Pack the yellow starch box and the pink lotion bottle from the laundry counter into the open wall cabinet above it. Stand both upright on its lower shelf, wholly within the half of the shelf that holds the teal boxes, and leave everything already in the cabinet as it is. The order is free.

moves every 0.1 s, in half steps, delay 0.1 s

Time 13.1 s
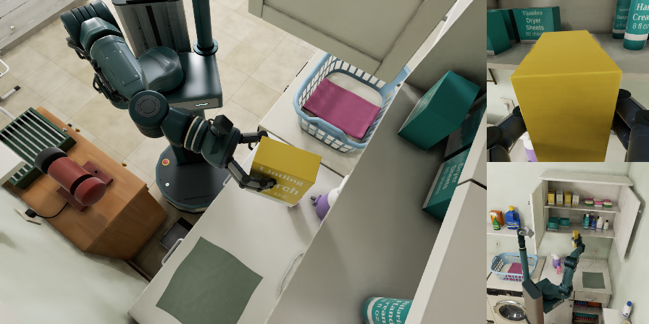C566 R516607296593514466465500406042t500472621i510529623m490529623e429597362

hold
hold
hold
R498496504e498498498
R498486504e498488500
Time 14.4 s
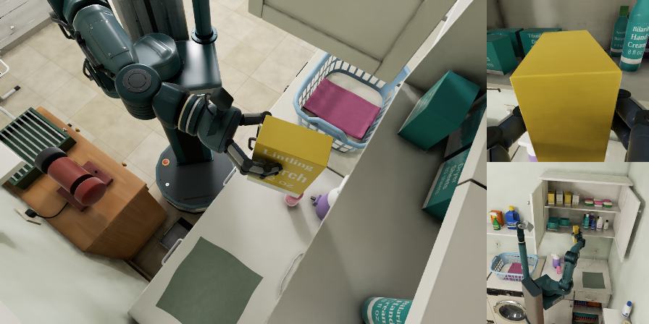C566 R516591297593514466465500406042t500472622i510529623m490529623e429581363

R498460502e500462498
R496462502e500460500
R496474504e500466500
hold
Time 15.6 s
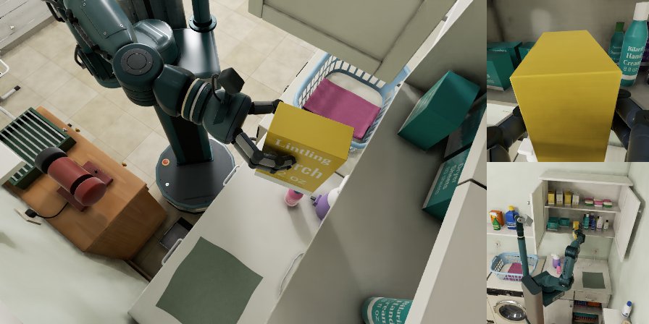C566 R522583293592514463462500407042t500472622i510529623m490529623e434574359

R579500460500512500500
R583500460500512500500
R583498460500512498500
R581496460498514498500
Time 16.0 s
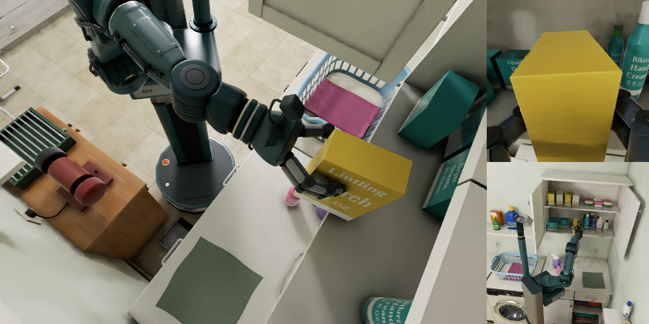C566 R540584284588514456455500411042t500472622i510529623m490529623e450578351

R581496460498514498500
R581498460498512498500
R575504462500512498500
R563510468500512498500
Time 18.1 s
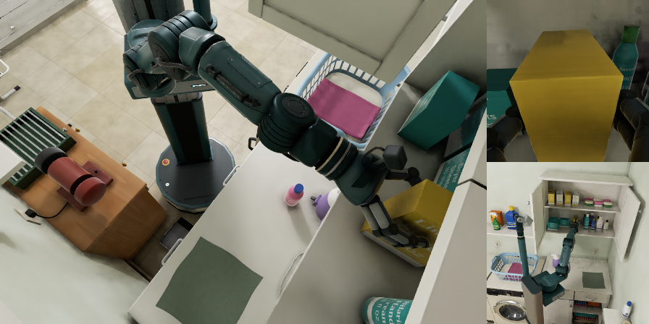C566 R564590271582514445444500417058t500464622i510536623m490536623e475586343

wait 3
R482498511t500493500i500507500m500507500
R465496523
R443494536500498500500
R425494546500494500500
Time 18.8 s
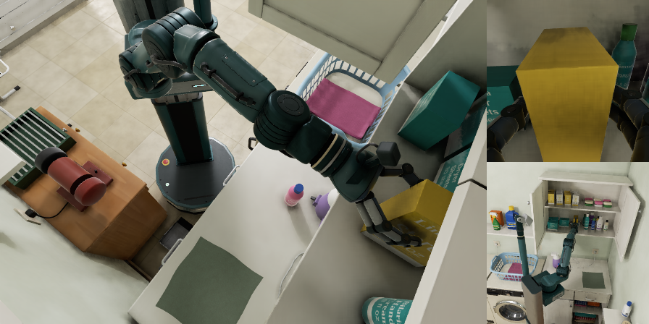C566 R560589274582514445444500417069t500458622i510541623m490541623e467584345

R409494549500480500500
R403496549500466500500
R405498545500456500500
R413506541500452500500
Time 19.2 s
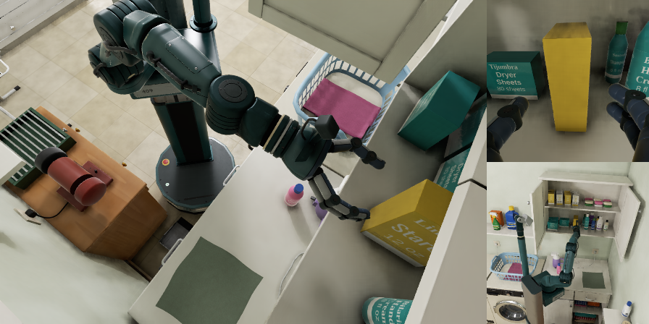C566 R541588284590513459459500409071t500457622i510542623m490542623e447583349

R421530538502454502500
R429560538502458502500
R451592533500472500500
R475614527500486500500
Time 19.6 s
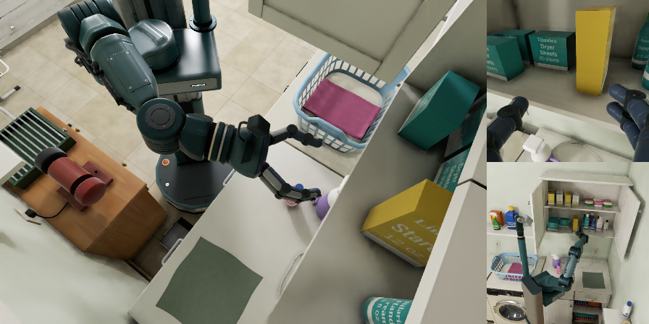C566 R526597292598514487487500401071t500457622i510542623m490542623e437586347

R491624524500494502500
R501628524
R507628524500498502500
R511626524
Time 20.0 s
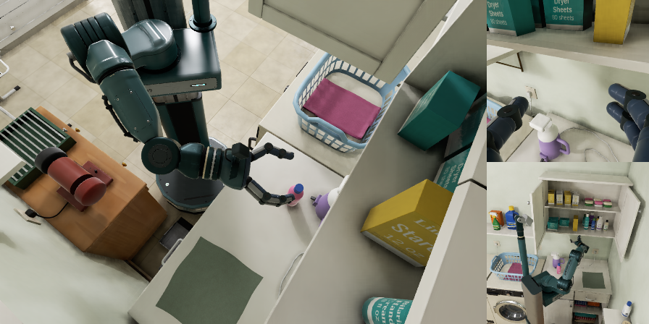C566 R525624297599515491491500400071t500457622i510542623m490542623e439596346

R515624528502500504500
R517624531
R517624531e526578499
R515622532500500502500e526586499
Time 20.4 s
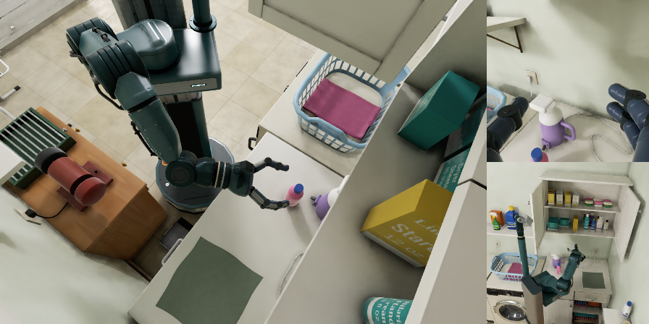C566 R528651303598516491491500400071t500457622i510542623m490542623e444610344

R511622536
R511622536500500502500
R509622536500500504500
R505622540
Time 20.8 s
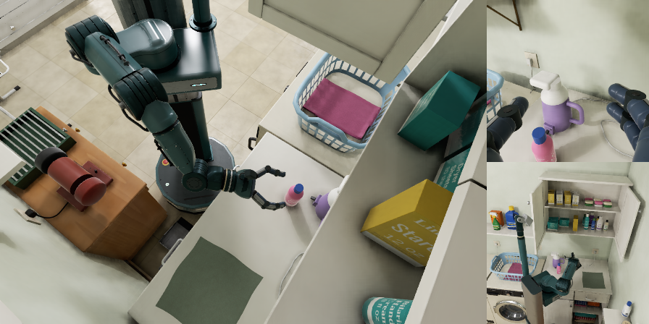C566 R531675309598517491491500400071t500457622i510542623m490542623e449624344

R503622542
R501620544500502502500
R499618544
R499614542500500502500
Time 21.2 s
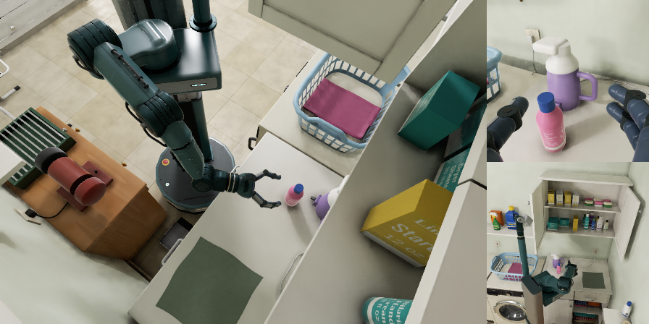C566 R533705319598519491491500400071t500457622i510542623m490542623e454648346

R499600538500500502500
R497580532
R497556524500502502500
R498536516
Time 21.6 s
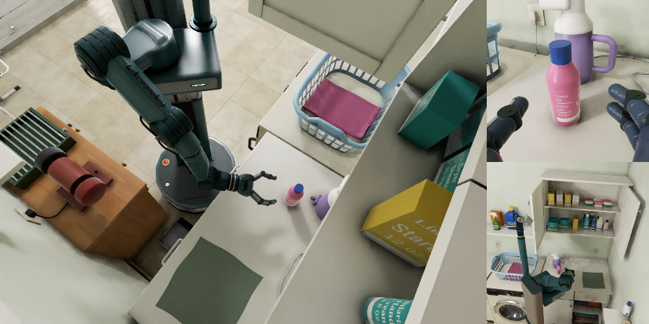C566 R533725326598520491491500400071t500457622i510542623m490542623e456664348

R498518508
hold
hold
hold
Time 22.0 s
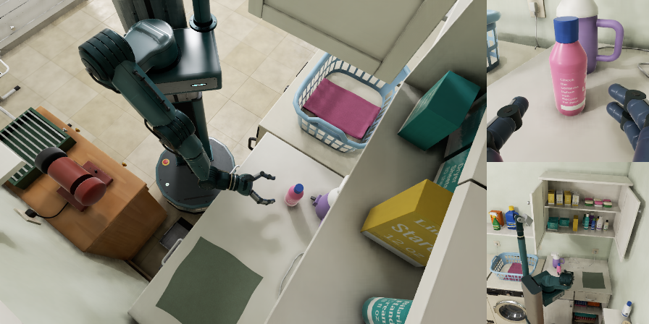C566 R533728327597521491491500400071t500457622i510542623m490542623e456666349

hold
hold
hold
R498498500
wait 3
R508504500t500499500i500501500m500501500
R520508501
R536514499
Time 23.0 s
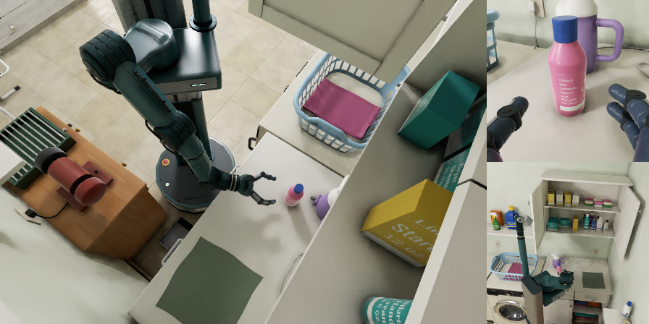C566 R535729327597521491491500400072t500456622i510543623m490543623e458667348

R548516497
R552514498
R552512498
R548506499
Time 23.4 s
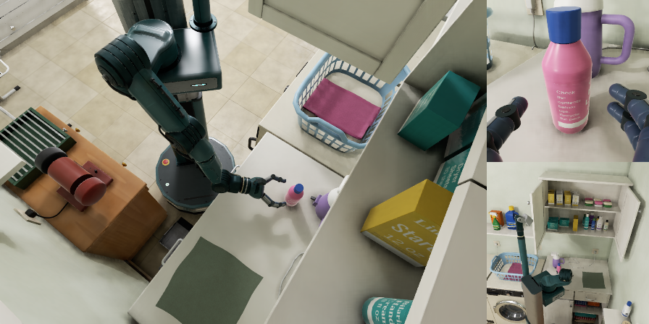C566 R546733326597521491491500400073t500456622i510543623m490543623e466672349

R542504499
R530502499
R522500499
R510498500
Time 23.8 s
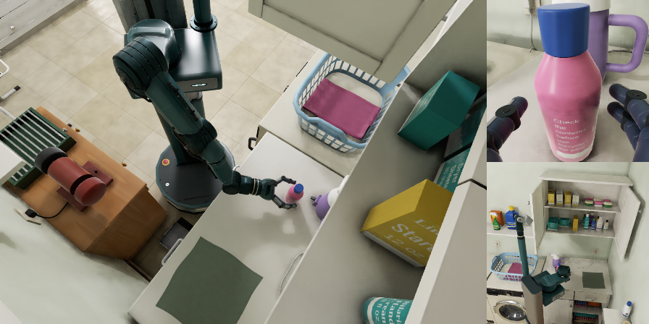C566 R554734325597521491491500400073t500456622i510543623m490543623e472674349

hold
hold
hold
R498498502
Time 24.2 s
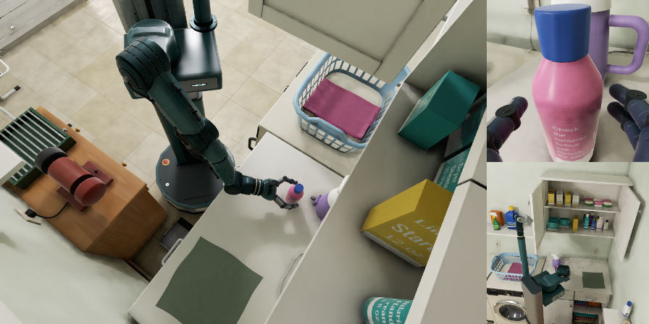C566 R554734325597521491491500400073t500456622i510543623m490543623e473674349

Rt500506500i500495500m500495500
hold
Ri500495500m500495500
Ri500495500m500495500
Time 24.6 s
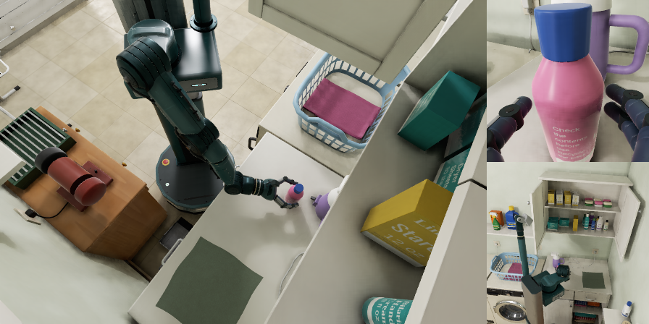C566 R554734325597521491491500400063t500461622i510539623m490539623e473674349

Ri500495500m500495500
Rt500501500i500495500m500495500
Rt500503500i500495500m500495500
Rt500504500i500495500m500495500
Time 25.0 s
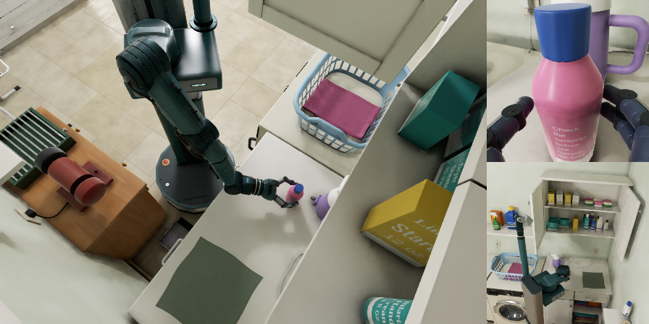C566 R554734325597521491491500400056t500462622i510533623m490533623e473674349

Rt500505500i500495500m500495500
Rt500505500i500495500m500501500
Rt500505500i500495500m500502500
Rt500507499i500495499m500494499
Rt500521496i500484497m500482497
Rt500533489i500474492m500473493
